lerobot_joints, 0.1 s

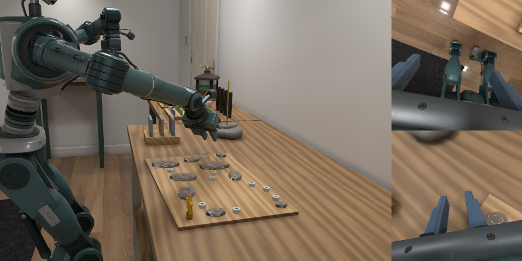R joints 73 71 -92 100 -87 29 -17, 534 -293 61, 55 45 -71, 63 -78 0, 26. L joints 101 51 -75 131 -69 103 -97, 309 170 250, 0 0 -100, 0 -100 0, 110. Torso joints 413. Base. Camera 19 -1359 387, 39 89 -25, 92 -39 2
{"right_j1.pos": 72.7, "right_j2.pos": 70.7, "right_j3.pos": -92.4, "right_j4.pos": 100.0, "right_j5.pos": -86.7, "right_j6.pos": 28.8, "right_j7.pos": -16.7, "right_grip.pos": 24, "left_j1.pos": 101.4, "left_j2.pos": 50.8, "left_j3.pos": -75.3, "left_j4.pos": 130.6, "left_j5.pos": -68.7, "left_j6.pos": 102.6, "left_j7.pos": -96.8, "left_grip.pos": 100, "t1.pos": 413.2, "forward.pos": 0.0, "left.pos": 0.0, "turn_left.pos": 0.0}

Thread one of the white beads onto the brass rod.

{"right_j1.pos": 68.5, "right_j2.pos": 76.3, "right_j3.pos": -89.4, "right_j4.pos": 98.6, "right_j5.pos": -70.3, "right_j6.pos": 30.9, "right_j7.pos": -38.9, "right_grip.pos": 24, "left_j1.pos": 101.5, "left_j2.pos": 50.8, "left_j3.pos": -75.3, "left_j4.pos": 130.6, "left_j5.pos": -68.7, "left_j6.pos": 102.7, "left_j7.pos": -96.8, "left_grip.pos": 100, "t1.pos": 413.2, "forward.pos": 0.0, "left.pos": -0.1, "turn_left.pos": 0.0}
